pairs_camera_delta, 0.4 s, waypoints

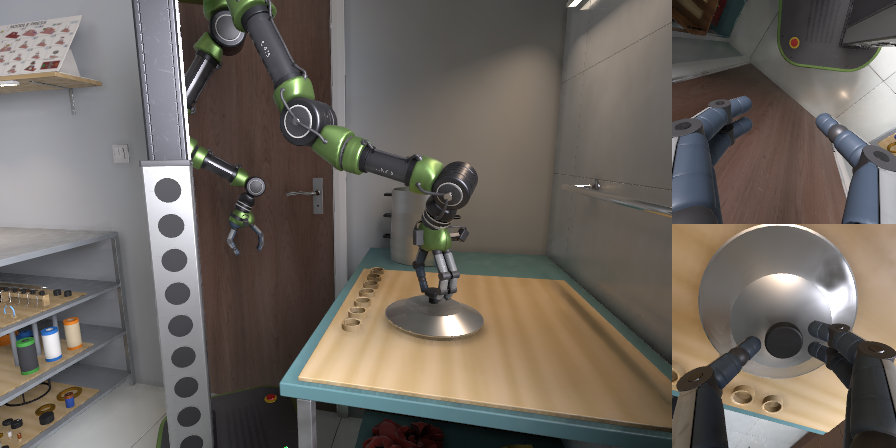R 211 141 809, 4 99 11, 37 9 -92, 47, tips 0 -32 146, 12 32 147, -12 31 147. L -328 93 1391, 15 96 22, -93 22 -30, 64, tips 0 41 145, 12 -40 146, -12 -40 146. Base. Camera 1163, -1 -98 -18

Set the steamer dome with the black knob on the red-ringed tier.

R: position x=+0 y=+0 z=+0 rotation rx=-0.1 ry=+0.1 rz=-0.1 grip=-17 thumb thumb_x=+0 thumb_y=+10 thumb_z=+0 index index_x=+0 index_y=-8 index_z=+0 middle middle_x=+0 middle_y=-8 middle_z=+0 | L: position x=+0 y=+0 z=+0 rotation rx=-0.1 ry=+0.0 rz=+0.0 grip=+1 thumb thumb_x=+0 thumb_y=+0 thumb_z=+0 index index_x=+0 index_y=+0 index_z=+0 middle middle_x=+0 middle_y=+0 middle_z=+0 | base forward=+0 left=+0 turn_left=+0.0
